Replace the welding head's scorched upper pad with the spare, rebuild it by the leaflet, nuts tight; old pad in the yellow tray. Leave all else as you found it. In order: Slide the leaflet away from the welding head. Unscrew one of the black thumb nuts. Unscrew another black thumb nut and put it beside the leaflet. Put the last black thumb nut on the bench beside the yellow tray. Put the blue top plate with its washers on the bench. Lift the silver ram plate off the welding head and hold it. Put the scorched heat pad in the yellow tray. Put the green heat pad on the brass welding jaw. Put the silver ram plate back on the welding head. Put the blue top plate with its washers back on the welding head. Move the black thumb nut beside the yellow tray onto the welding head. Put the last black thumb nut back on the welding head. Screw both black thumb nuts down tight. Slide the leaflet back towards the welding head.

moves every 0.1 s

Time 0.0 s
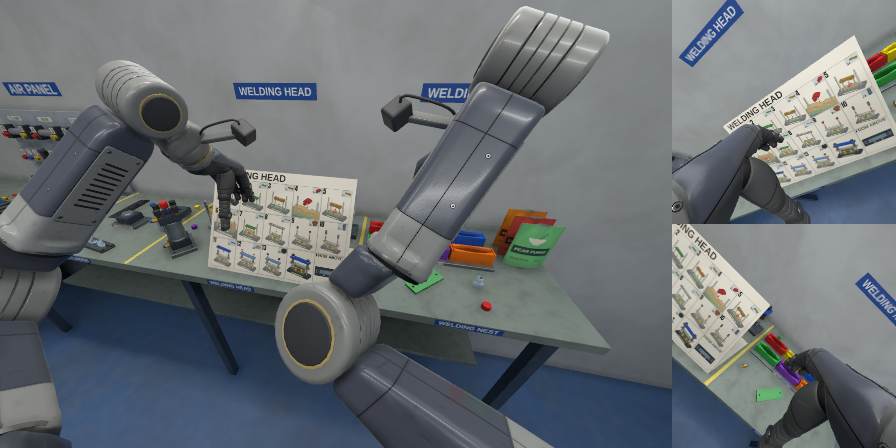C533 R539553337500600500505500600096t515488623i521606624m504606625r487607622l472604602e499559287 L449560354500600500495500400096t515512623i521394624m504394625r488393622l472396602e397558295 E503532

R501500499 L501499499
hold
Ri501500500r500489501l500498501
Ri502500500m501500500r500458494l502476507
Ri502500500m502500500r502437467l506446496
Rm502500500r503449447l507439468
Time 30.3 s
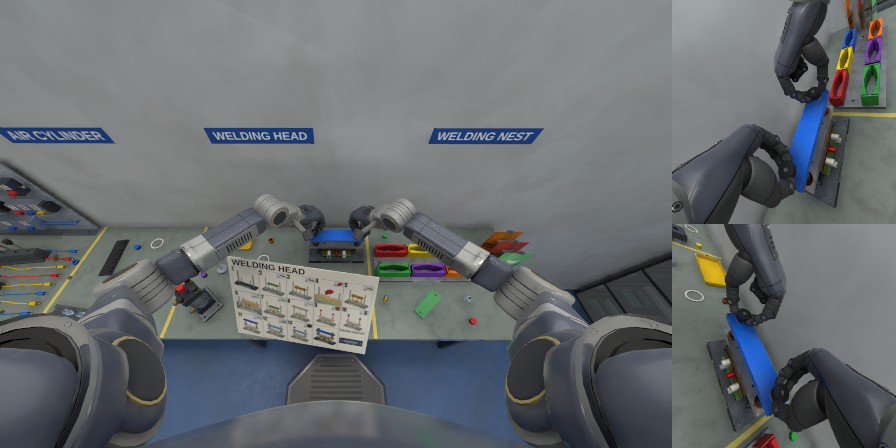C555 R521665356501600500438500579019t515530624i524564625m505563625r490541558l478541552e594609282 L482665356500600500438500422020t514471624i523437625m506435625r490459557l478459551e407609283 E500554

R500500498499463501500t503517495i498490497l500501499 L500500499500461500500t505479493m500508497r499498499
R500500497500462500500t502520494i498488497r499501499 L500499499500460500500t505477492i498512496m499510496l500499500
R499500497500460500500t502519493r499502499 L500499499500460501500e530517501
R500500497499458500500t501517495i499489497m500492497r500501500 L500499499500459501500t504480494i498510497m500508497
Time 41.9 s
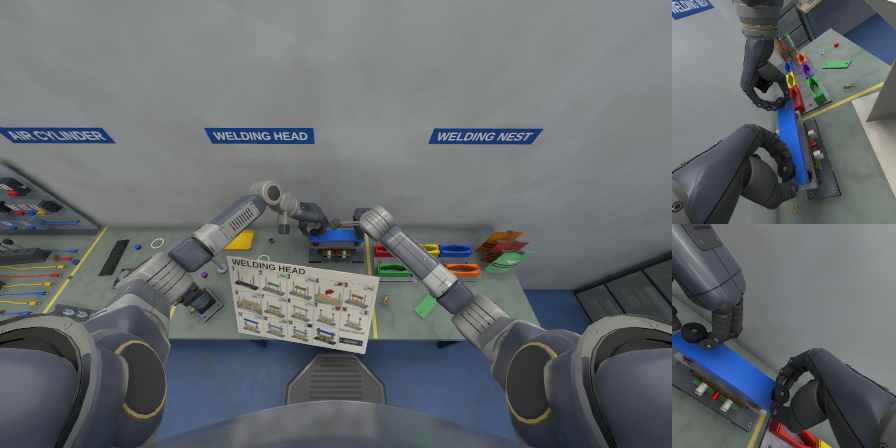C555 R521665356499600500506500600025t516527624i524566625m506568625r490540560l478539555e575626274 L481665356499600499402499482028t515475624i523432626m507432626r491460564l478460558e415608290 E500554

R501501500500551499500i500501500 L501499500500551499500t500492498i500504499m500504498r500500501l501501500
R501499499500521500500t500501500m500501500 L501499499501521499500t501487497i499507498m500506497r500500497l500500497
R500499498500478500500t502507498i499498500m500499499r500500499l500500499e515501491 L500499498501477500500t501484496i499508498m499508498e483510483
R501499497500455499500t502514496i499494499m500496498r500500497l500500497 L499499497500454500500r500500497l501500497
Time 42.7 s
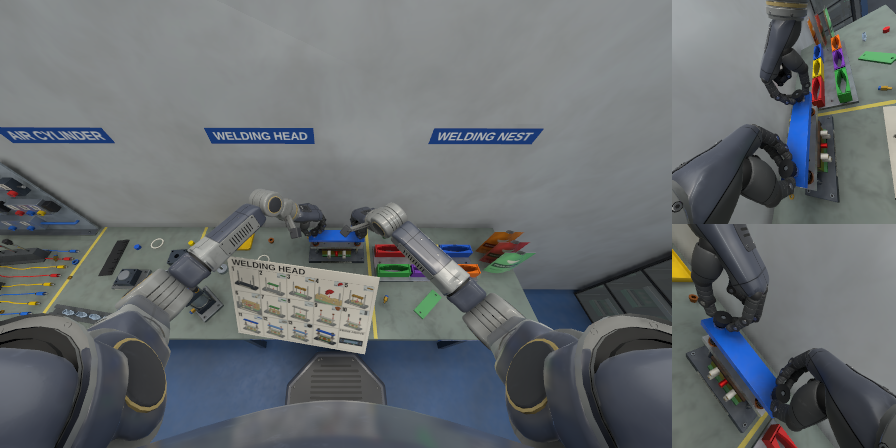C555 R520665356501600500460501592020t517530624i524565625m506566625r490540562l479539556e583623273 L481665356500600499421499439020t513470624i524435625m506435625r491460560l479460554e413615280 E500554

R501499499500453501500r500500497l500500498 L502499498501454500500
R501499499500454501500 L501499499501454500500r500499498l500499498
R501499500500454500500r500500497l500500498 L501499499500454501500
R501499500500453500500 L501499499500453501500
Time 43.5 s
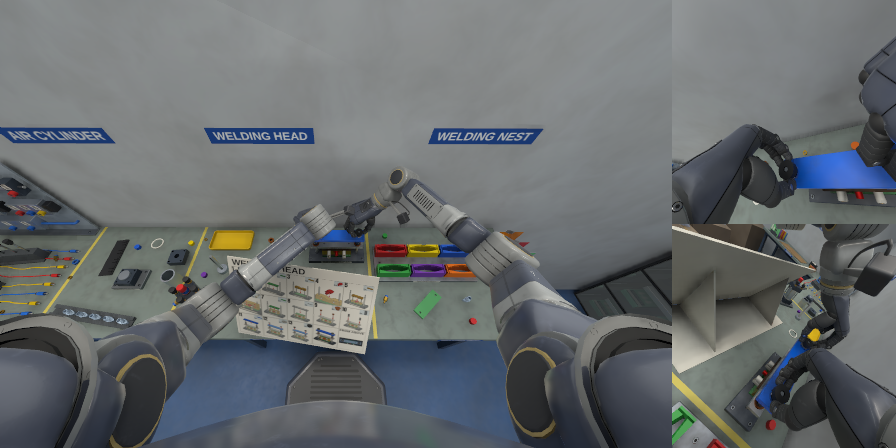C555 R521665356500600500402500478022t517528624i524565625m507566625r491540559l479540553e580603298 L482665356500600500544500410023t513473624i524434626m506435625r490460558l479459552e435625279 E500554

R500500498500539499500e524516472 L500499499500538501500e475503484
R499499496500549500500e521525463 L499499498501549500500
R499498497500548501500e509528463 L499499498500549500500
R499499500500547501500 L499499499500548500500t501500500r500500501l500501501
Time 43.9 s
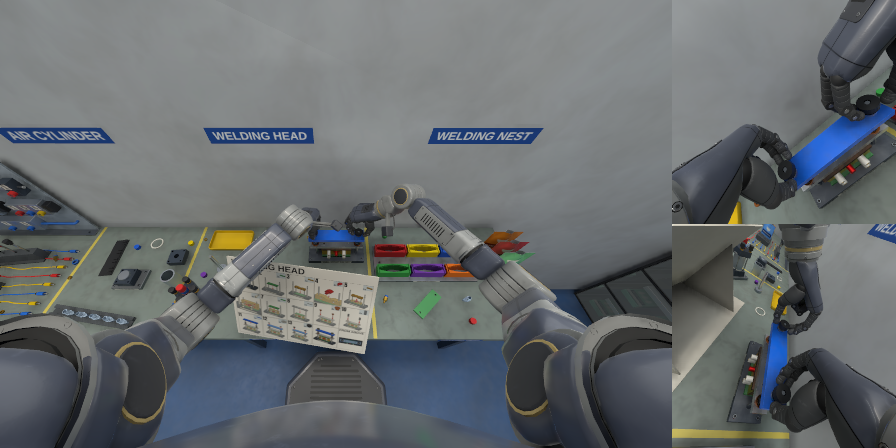C555 R521665356500600500409500542026t516527624i524567625m507569625r491540559l479540554e588613284 L482665356500600500482500402027t514474624i524432626m506432625r490460558l478459553e423625273 E500554

R499500501500546500500 L498500500500547500500r500500502
R499499500500546500500 L499501500500546500500
R500499499500546500500t499499500r500500502l500500501 L499500499500546500500l501500501
R501499499500546499500 L498500499500546500500r500500502l501500502
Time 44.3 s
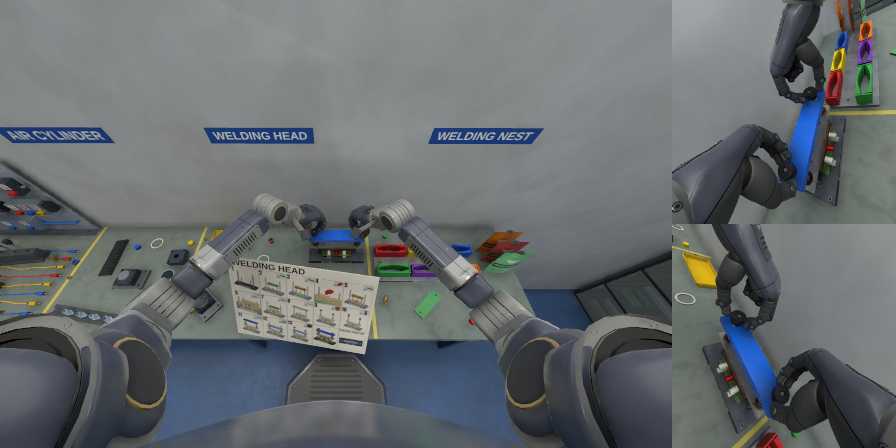C555 R520665356499600500457500590026t516527624i524567625m507568625r491540560l479540554e583623273 L482665356499600500423499437027t515474624i524432626m506432625r490461560l478460554e413616279 E500554

R500500499500547499500 L499499500500547500500t500501500l500500502
R500501499500548499500t499503500i500497500m500497500r499500506l500499505 L500499500500548499500t500497500i500504500r500499505l500501505
R501501499500551499500i500499500m499498500r499500505e471497522 L501499499499551499500t500496500i500503500m500501500
R501501499500549499500t500510498i499496499m499496499r500501502l500500502 L501499499500549500500t501490498i499505499m500504499r500499501l501500501
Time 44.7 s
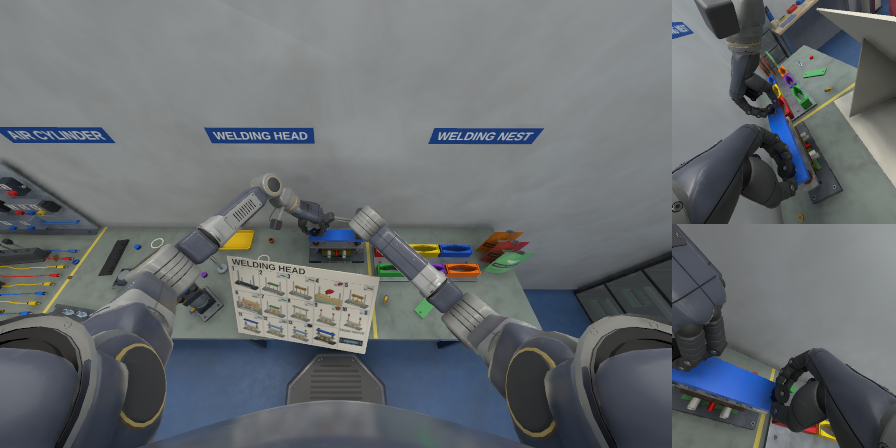C555 R521665356499600500519500598024t515527624i524566625m507567625r490540564l478539557e570626276 L481665356499600500400499495025t515473624i524433626m506432625r490460564l478461558e419606295 E500554

R501500499500513499500t502515495i499493498m499493497r500500497l501501498 L501498500501513500500t501486496i499507498m500507498r500500497l501500497
R501499498499471499500t502517495r500500497e518503486 L501499499500470500500t501485495i499508497l501500497e479513479
R501499497500452499500t503517495i499494499m500494498r500500497l501501497 L500498497500452500500t500484495i499509497m500507498r500500497l501500497
R501499498500450500500t501516495i499493498r500500497e529498486 L501498498501451500500t500487496i499508498m500506498r500500497l500500498e485527462
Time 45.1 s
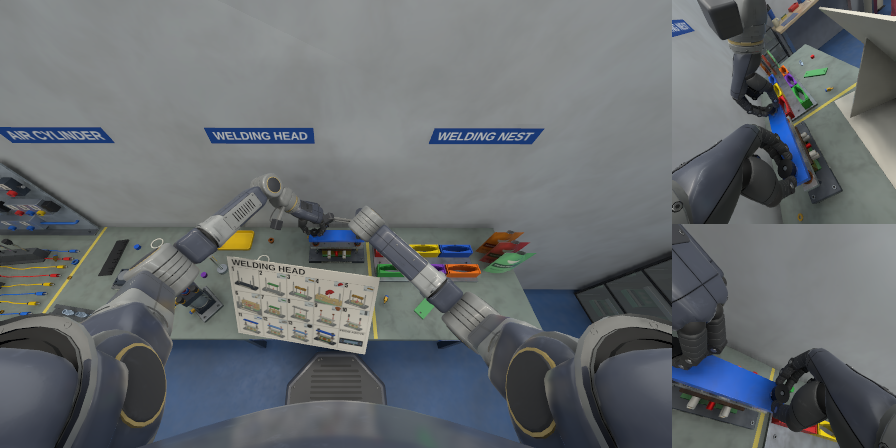C555 R521665356500600500509500600020t515530624i524565625m506565625r490540562l479540556e573627273 L481665356499600499401499484021t515470624i524435625m506433625r490460562l479461556e415608290 E500554

R501499499500451500500t501515496m500493498l500500498 L501499499501452500500t501489497i499507498l500500498
R500499500500453500500t500512497i499493498m500494498r500500497l500500498 L501498500501453500500t503487497r500500497l500500498
R500499499500454500500t500514496i499492498m500493498l500500498 L501498500501454500500t503485495i498508498m500508497l500499498
R500500499500454500500t500516495r500501497l500501498 L500498500501454499500t503484495r499499498l500499498
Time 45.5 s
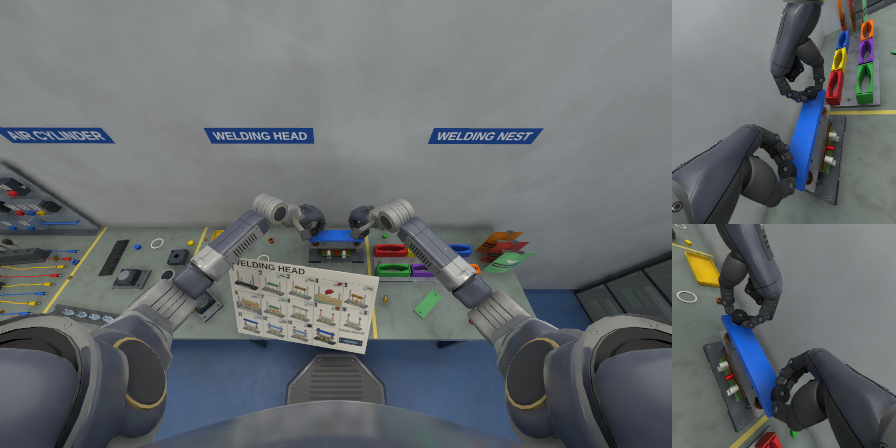C555 R520665356501600500449500586020t515529624i524564625m506565625r490540559l479540554e585621275 L481665356499600500429499430021t514471624i524435625m506434625r491460559l479461553e415619276 E500554

R501500499500454500500t501514496i499494498m500494498l500501498 L500498500500454499500t503483495
R501500499499454500500t501516495i499493498 L500498500500453500500r500499499l500499499
R500500499499453500500r500501499l500501499 L500498500500452501500
R500500499500450500500t500508498i499496499m500497499 L500498500500450501500t501491498i499504499m500504499
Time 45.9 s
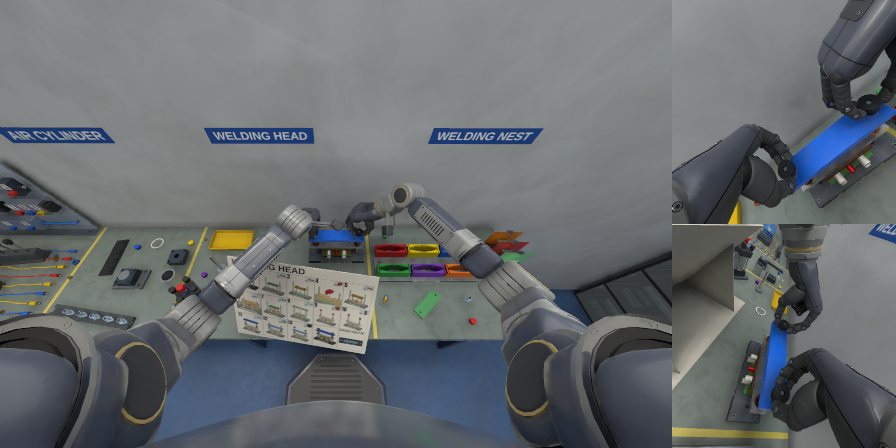C555 R521665356501600500403501524020t515530624i524565625m506565625r490541557l478541551e587610288 L482665356501600499501499400021t514470624i524435625m506434625r490459557l478459552e427626273 E500554

R500500499500447500500t499500500i500499500m500499500r500500501l500500501 L499498500500447501500t499500500i501500500m500501500l500501500e531493527
R499499499499458501500t500498500i500501500m500501500r500499501 L499498500501458501500t500501500i500498500m500498500
R499499498499479501500t500497500i500502500m500503500 L499498499501480501500t501502500i500497500m500497500
R499499497t499498500
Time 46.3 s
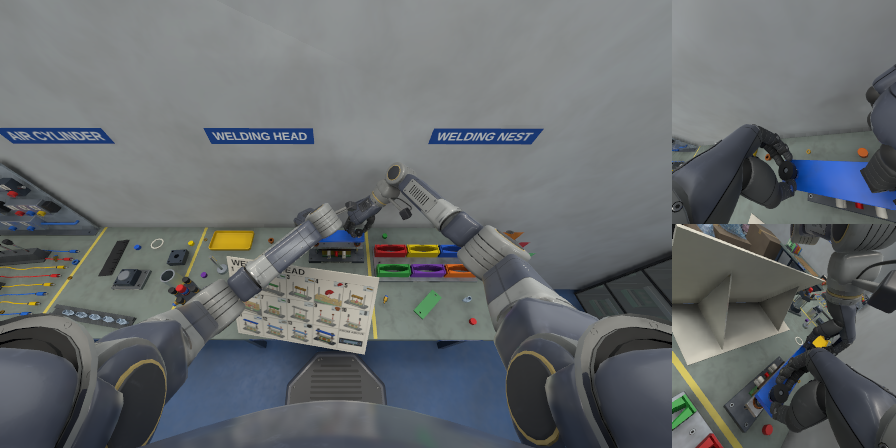C555 R521665356499600500405499467025t515527624i524567625m505566625r490541558l478541552e577602300 L481665356500600501554501416026t513474624i524434625m506433625r490459557l478460552e437624280 E500554

Rm500501500 L500499498499499500500m500499500
Lm500501500
hold
Lt500501500r499501502l500500502
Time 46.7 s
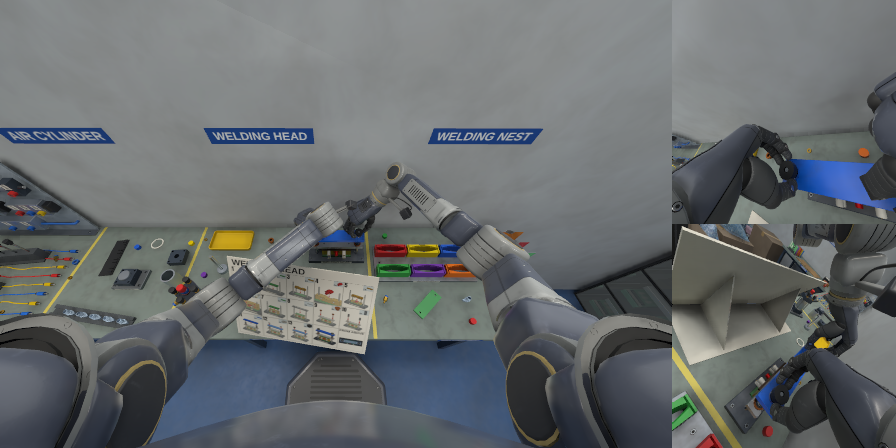C555 R521665356499600500406500467027t515526624i524567625m506568625r490541558l478541552e577602300 L482665356500600500555500417026t514474624i524432625m506432625r490459557l478460552e438624281 E500554

R500500499500504499500 L499500499500504500500l501501503
R500500498500523499500e518510484 L499501499500523500500m500499500
R500500498500543500500r500500501l500499501 L500501498500544500500r500500502l501501502e472507478
R500499497501550500500m500501500r500499503l500500502 L500499497500550500500
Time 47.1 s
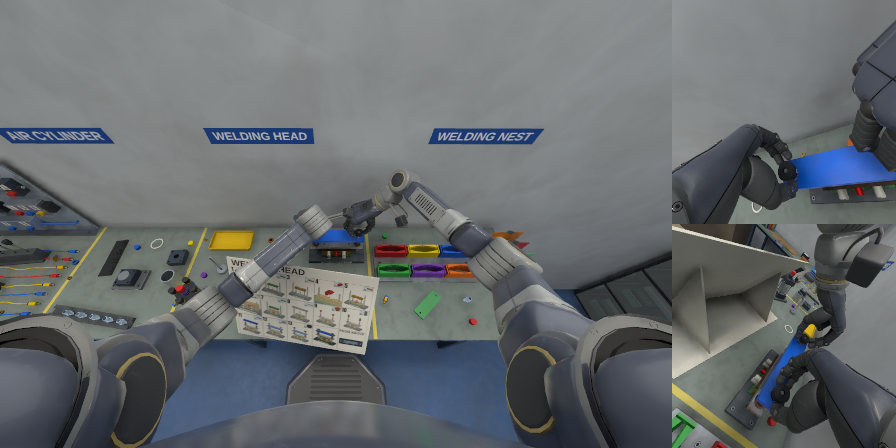C555 R521665355501600500400501500027t515526624i524567625m506568625r490541558l478541553e584607292 L482665356500600499524499403028t515475624i524432625m506432625r490460560l479461555e431626275 E500554

R499498498501549500500t500499500i500501500r500500502l501498504 L499498498501549500500r500500502l500500502
R499499499500547501500r500500502 L499499499501547499500i500499500r500500502l500500503e471490497
R499500500500545501500m501500500r500500502 L499499500500545499500r500500502
R499500500500544500500l500500502 L499500500499545500500r500500502
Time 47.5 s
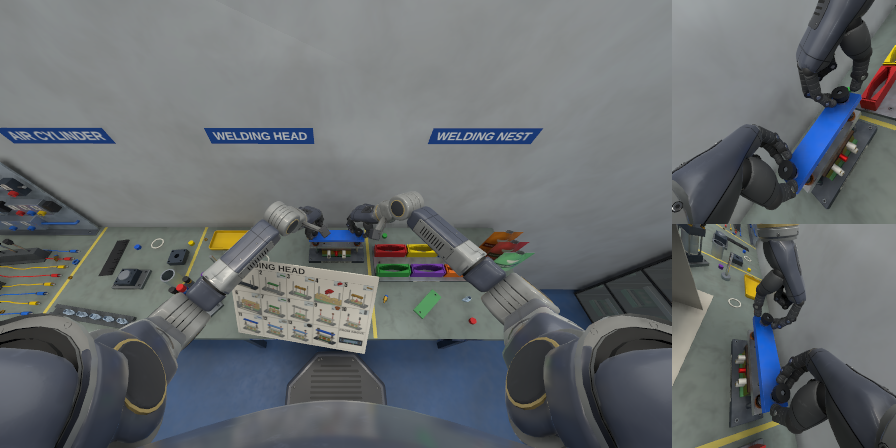C555 R521665356500600500425500566028t515525624i524568625m506568625r491540561l479539556e589616279 L482665356500600500454500411028t515475624i524432625m506431625r490460562l478461557e419623274 E500554

R499499499500545500500r500500502l500500502 L499500499500545500500r500500502l501500502
R500499499500546500500r500500502 L499499499500545499500r500500502
R501499499500547500500r500500502l500500502e471515497 L499499499499546499500r500500502
R501500499500548499500r500500502 L500499500500548499500
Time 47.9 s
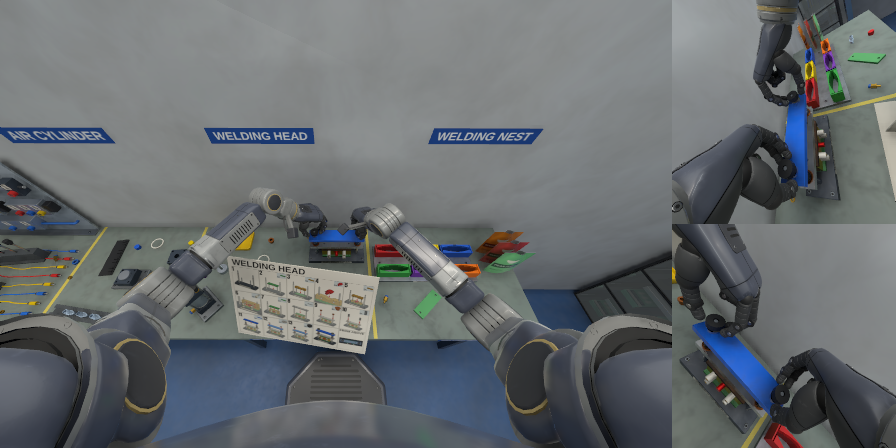C555 R520665356499600500484500599028t515525624i524568625m506569625r491540564l479539558e579625273 L481665356499600500408499461029t515475624i524431625m506431625r490460565l479461559e414612285 E500554

R501501499500550499500t500505500i500496500m500495500r499500503 L501499500500550499500t500495500i500505500m500505500r500500501
R501502499499553499500e467495527 L501499500500553500500
R501500499500530499500i500496500r500500501 L501498499500529500500
R501499499500486499500t501503499i499500500m500499499 L501498498500485500500t501497499i499501499m500501499
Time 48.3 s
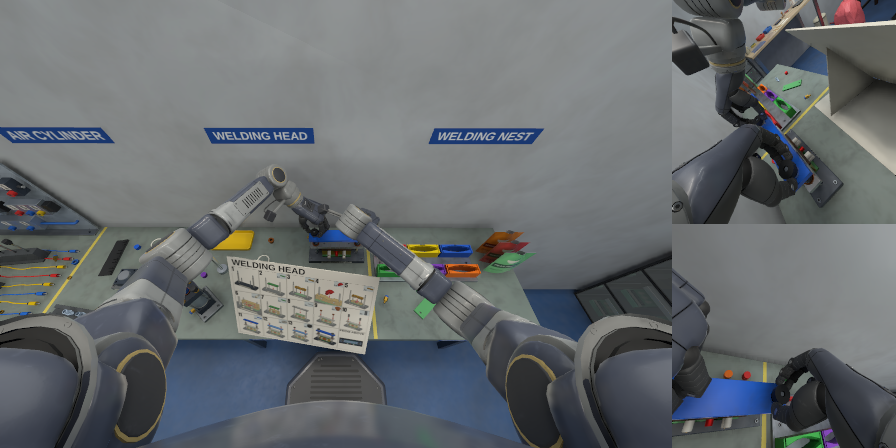C555 R520665356499600501546500589023t514527625i524565625m507565626r490540566l478539559e568624279 L482665356500600500403500523023t515472625i524435626m506435625r490460566l479461559e423603298 E500554

R501499497499457499500t502511497i499498499m500497498r500500497l501500498e527503481 L499499497501456500500t501490497i499503499m500502499r500500497l500499498
R501499496500449499500t502518494i499495498m499495497 L500499497501450500500t501489496i499504498m500503498l501500497e481528460
R501500498500449500500t500516495r500500497l501500497 L501498498500450500500t502488497i499507498m500506498r500500497l501500497
R501500500500450500500t499514496i499491498m500491497r500500497 L501499499500451500500t502488497i499508498m500508497r500500497l501500497e502526467
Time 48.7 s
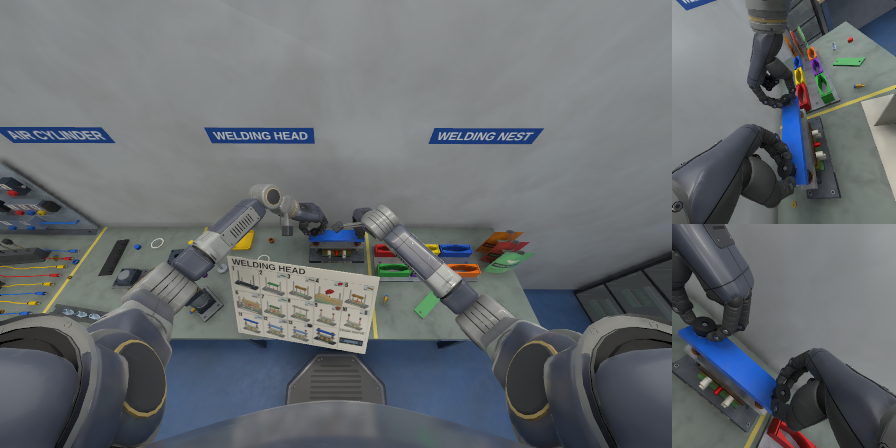C555 R520665356500600500478500598020t517531623i523565625m506566625r490540563l479539557e580624273 L481665356499600499411499455021t514470623i524434625m506433625r490460563l479461557e415614283 E500554

R501499500500451500500r500500497l501500498 L502498500501452500500t503486496i499509498m500509497r500500497
R502499499500452500500t498514496i499493498r500500497l500500498 L501498500501453500500t503485496r500500497l500500498
R502500500500453500500r500500497l500500498 L501498500501454500500r500499497l500500498
R502500500499453500500 L501498499501453500500i498507498l500499498
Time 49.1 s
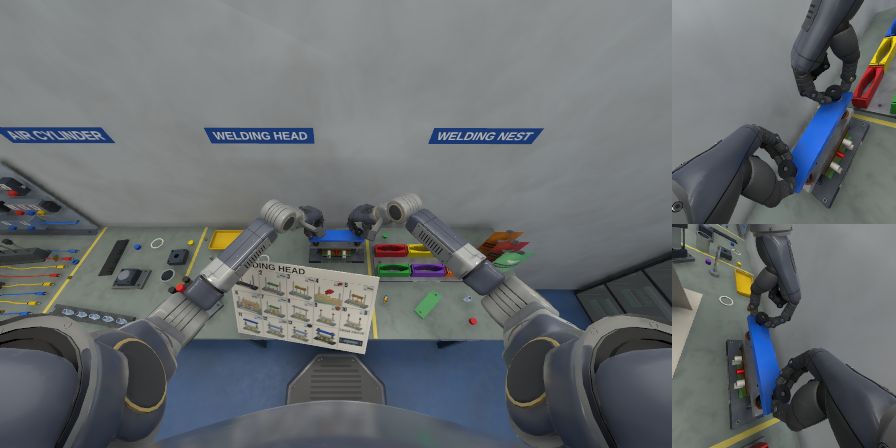C555 R521665356501600500419500559020t516530624i523564625m506565625r490540560l479539555e590614280 L482665356500600499462499408020t514470624i525436625m507435625r490460559l479461554e422624272 E500554

R501499500499453500500r500501497l500501498 L500498500501452501500
R501499500500451501500t499509498i499496499m500495499r500500499l500500499 L500498500500451501500t502490498i499504499m499505499l500500499e526500516
R501500500500447501500t500502500i500499500m500499500r500500501l500500501 L500498500500448501500t500499500i500501500m500501500r500500501l500501501
R500499500500462501500t500499500i500501500m500501500 L500498500501463501500t500501500i501499500m500499500
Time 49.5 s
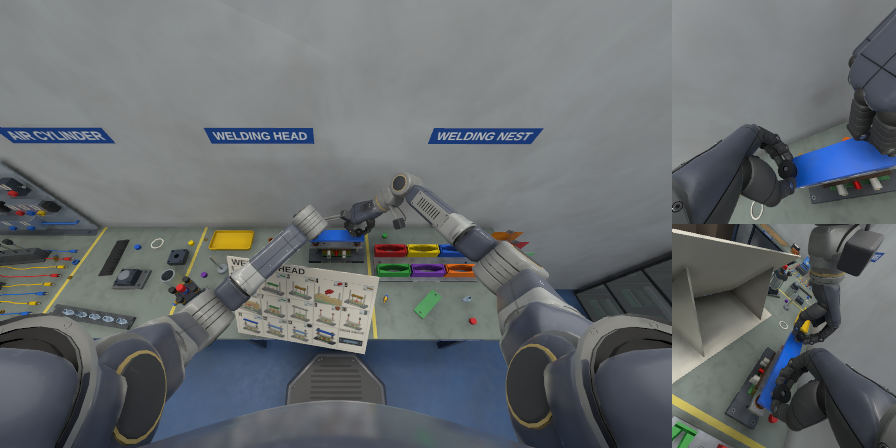C555 R521665356501600500401501489021t516530624i524564625m506566625r490540558l479540553e583605296 L481665356501600499535499407021t514471624i524435625m506435626r490459558l479461553e434626277 E500554

R499499500500504500500t500497500i500502500m500502500e502499499 L500498500501505501500t500502500i500498500m501497500
R500499499500539500500e524515473 L499499499500539501500t501502500i500497500e476504483
R499498497500549501500e520526462 L499499497500550501500i500498500
R499498497500548501500e508528463 L499499497500550500500t500499499
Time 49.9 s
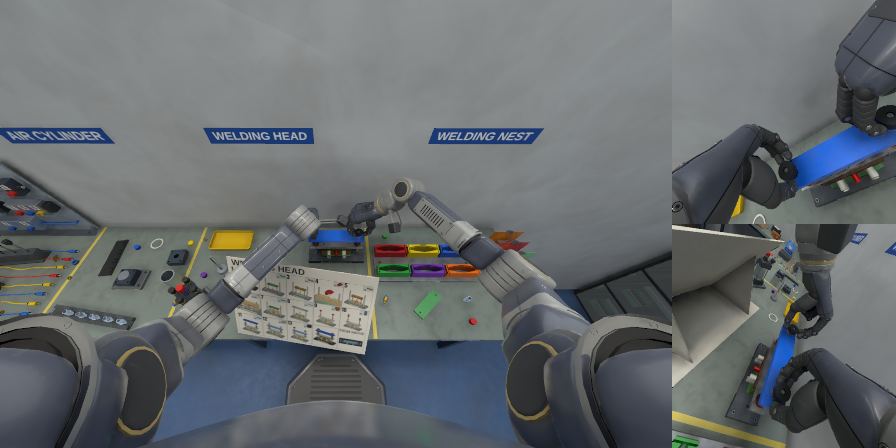C555 R521665355500600500403500525026t517527624i524567625m506568625r490540560l478540554e588610287 L481665356500600500500500400027t514474625i524432625m507432626r490459559l478461554e428627272 E500554

R499498500500547500500 L499500499500548500500t500500499r500501501l500500501
R499499501500546500500 L499500500500547500500m499500500r500500502l500500502
R499500500500546500500m500499499 L500501500500547500500t500501500r500500502
R500500500500547500500r500500501l500500501 L499500499500547499500i499499500r500500503l500500503
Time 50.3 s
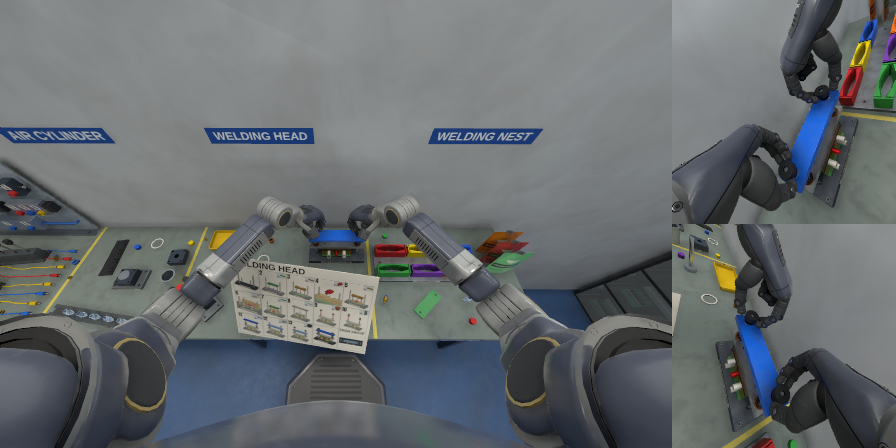C555 R520665356500600500442500582026t517527624i524567625m506568625r490540560l478540554e586620275 L482665356499600500434499425027t514474624i525432625m506432626r490460561l478461555e417621276 E500554

R500499499500548500500t499499500i500501500r500500503l500500502 L499499499500548499500r500500503
R500499498500549499500 L500499499500550500500t501500501r500500503l501500502
R501500499500551499500t499499500i500497500m500497500r500501505l501499504e470504514 L500499500500551500500t501496501i500505500m500505500r500500503l501500502
R501501500500553499500m500497500 L500499500500552499500t501496500i500505500
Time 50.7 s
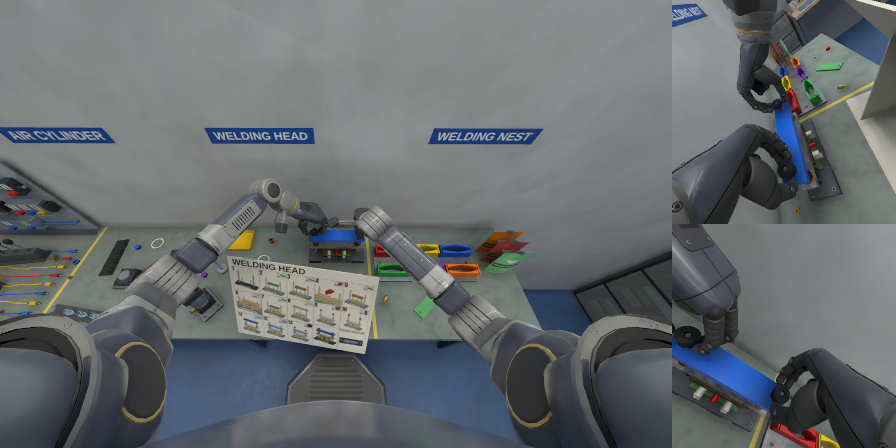C555 R520664356499600500503500600027t516526624i524567625m506568625r490540562l478540556e573626274 L481665356499600500402499480028t515475624i524432625m506432626r490460564l479461558e417609291 E500554

R501500499500544499500m500502500 L501498499500543499500t500499500i500501500m500501500
R501500498499504499500t500505499i500501500m500501500 L501499499500504500500t500496498i499501499m500502498
R501500497499465499500t500512498i499497499m500496499r500500498l500501498e521503485 L500499498500465500500t501489497i499504499m500504498r500500497l500499498e478516475
R501498496500451499500t501518495i499494498m500492498r500500497l501500497 L499498496500451500500t501486496i499506498m500506497l501500497
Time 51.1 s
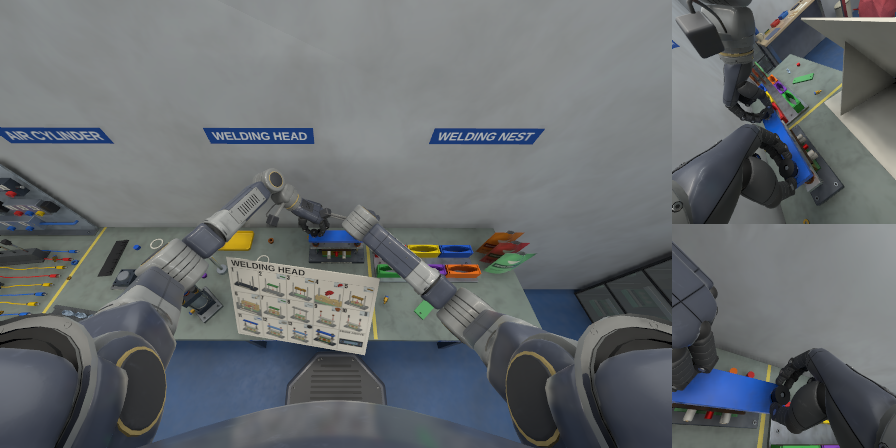C555 R520665355499600499524501597023t517528624i524565625m506567624r490541565l479539559e571626274 L481665356499600500400499499022t514471624i524433625m506435625r490460565l479461559e418608291 E500554

R501498497501451499500l501500497e529496489 L500498496501451500500t502489497m500505498l501500497
R501499499501452500500i499492498m499492497r499500497l501500497 L502499498501453500500t504489497i499508498m500507497r500500497l501500498
R502499500500453500500t499513496r499500497 L502498498500454500500t505488497i499509498m500508497l500500498
R502499500500453500500t499514496l500500498 L502498498500454499500r500500497l500500498
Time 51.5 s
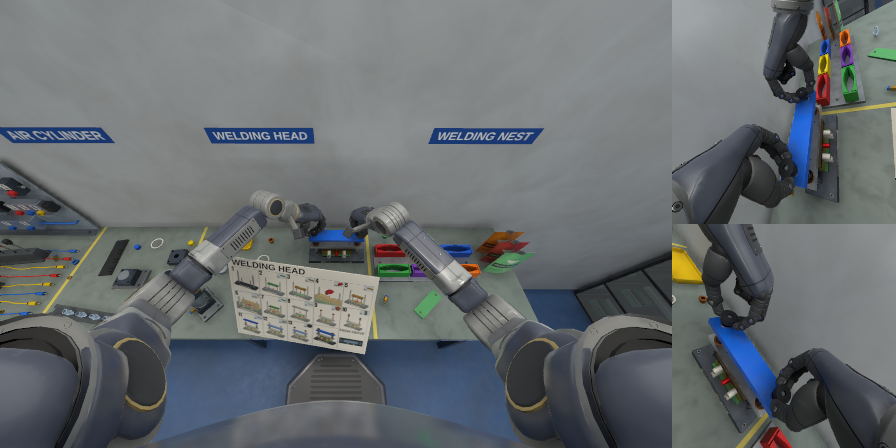C555 R520665355501600500454500589019t517530623i523564625m506566624r490540561l479539555e583623273 L481665356499600499425499434020t513469623i524434625m506435625r491460561l479461555e414617279 E500554

R502499500500453500500i499494498r500501497l500500498 L502498498501454499500r500500497l500500498
R502499500500454500500 L502497499501454500500l500499498
R502499500500453501500r500501497l500501498 L502498499501453501500t505487496r499499497l500499498
R501499500500452501500t499513496m500494498 L502498499501452501500t504488497i499507498m500506498r499499498
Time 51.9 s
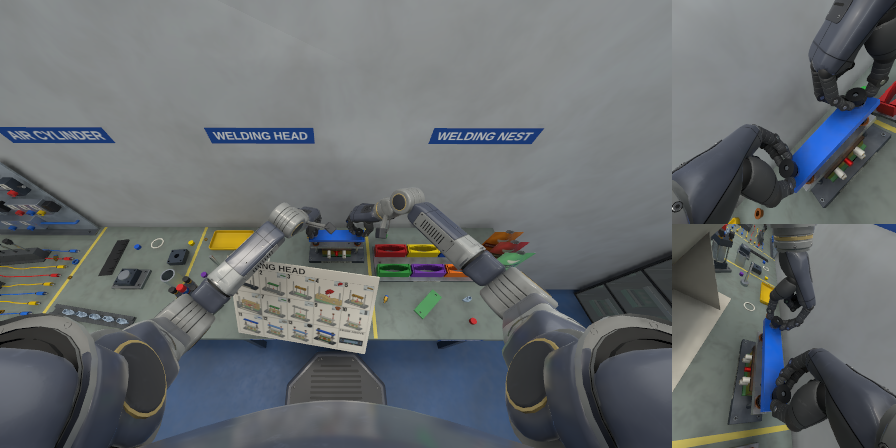C555 R521665356501600500407501538019t517530624i523563624m506565624r490541558l479540553e589612284 L481665356500600499486499401020t514470624i524434625m506436624r490460558l479460553e425625272 E500554

R501499501500449500500t499506498i500498499m500497499r500500499 L502498500501450500500t502494499i499503499m500502499r500500499e530499520
R500499501500447500500t500499500i500501500m500501500r500500501l500499501 L502498500501448500500t499500500i500499500m500499500r501501501l500501501
R499498500500478501500t500498500i500501500m500502500 L502497500501478501500t500501500i500498500m500498500
R499498500500522501500i500501500e514509484 L501498500500522501500t501502500i500497500m500497500r500500501e487502491
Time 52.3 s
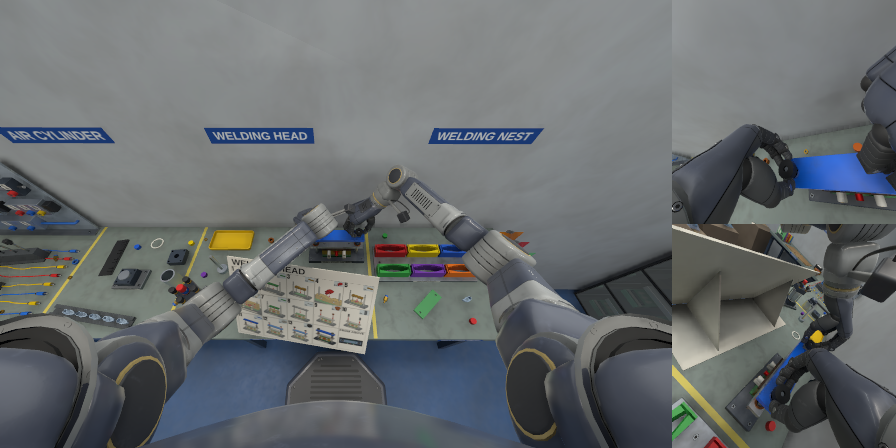C555 R521665355501600500402501480023t518528624i524565624m506566624r490541558l478539553e581604297 L481665356500600500543500410024t512472624i524433625m506434625r491460558l479461553e435625278 E500554

R500499499500546500500m500501500 L500498498500547500500i500498500
R500498497500550501500m500499500e516527461 L500498497501551500500m500499500e470499484
R499498498500549501500m500499500 L500499499501550500500
R499499500500548500500e496525469 L499500500500548500500r500500501
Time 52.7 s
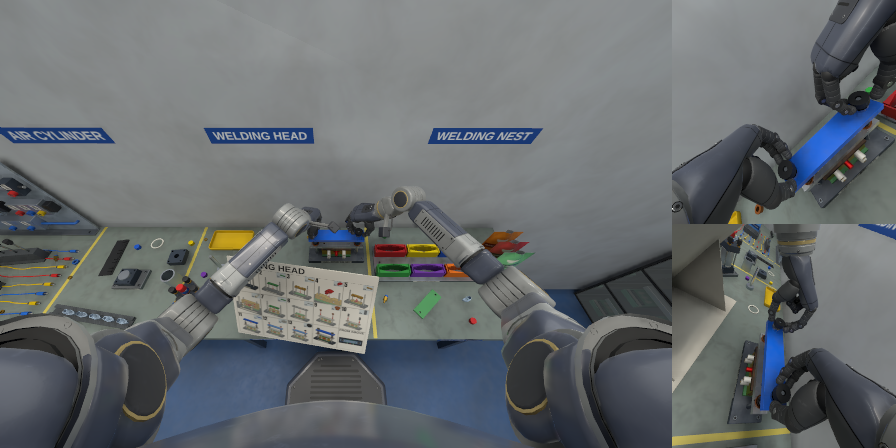C555 R521665356500600500413500549024t517528624i524566625m506568625r490541559l478539553e588615282 L482664356500600500473500404027t513473624i524431625m506432625r491460559l479461553e423625273 E500554

R500500500500546500500i499499500 L499500500500547500500
R500499500501546500500 L499500500500546500500
R500499500500546499500 L499500499500546499500
R500499499500546499500i500499500 L500499499500547499500t500501500r500500502l501500502
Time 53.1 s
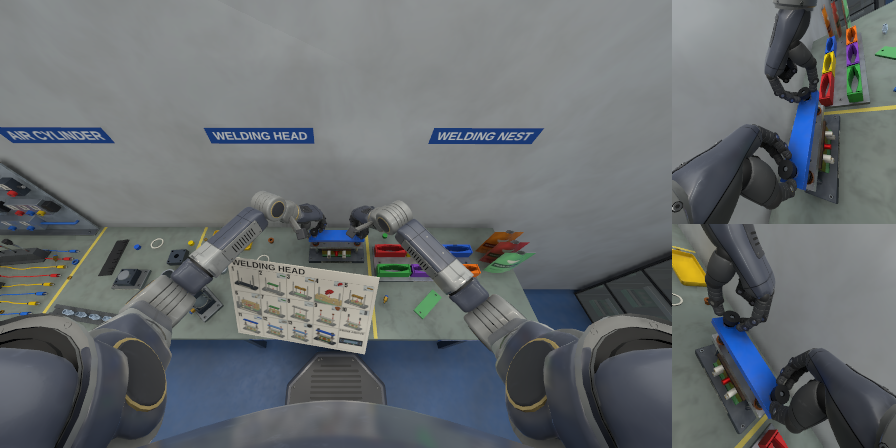C555 R520664356500600500465500594024t517527624i523566625m506567624r490541559l478539553e580625272 L481665356499600499417499444026t514473624i524431625m506432625r491460559l479461553e414615281 E500554

R500500499500547499500e473507505 L500498500500547499500t501501500
R501501499500550499500t498499501i501502501m501501501r500499508l501500506 L500499500500549500500t501496500i500505500m500499500r499500506l500500506
R502501499500553500500t499505499i500499500m501498500r500499507 L501499500500552500500
R501500499500533500500t499512498i500495499m500495499r500500502l500501502 L502498499500533499500t501499500i500502500
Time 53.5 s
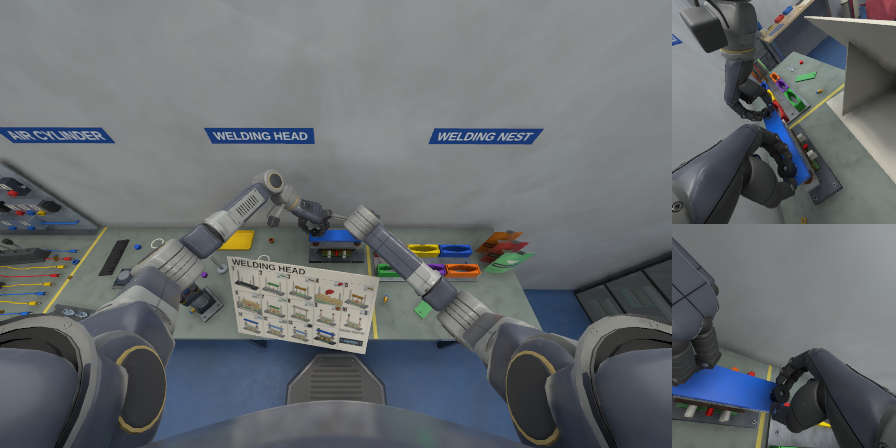C555 R521665356499600500539500592025t516527624i524567625m506567625r490540564l479539558e567626276 L481665356499600500401499515024t514472624i524434626m506431625r490460565l479461559e421605297 E500554

R500499499500490499500t501517495i499492498m500492497r500500497l501500497e507499499 L501498499501490499500t501497499i499501499m500502500e493503494
R501499498500459499500r500500497l501500497 L499499498501459500500t501490497i499503499m500505499r500499498l501500498
R501498498500449499500t501517495i499494499m500493498r500500497l501501498e529501482 L500499496500450500500t501492498i499503499m500504499r500500497e479527461
R501499499500449500500r500500497l500501498 L501499498500450500500t501492498i499505499m500504499l501500497e493529462
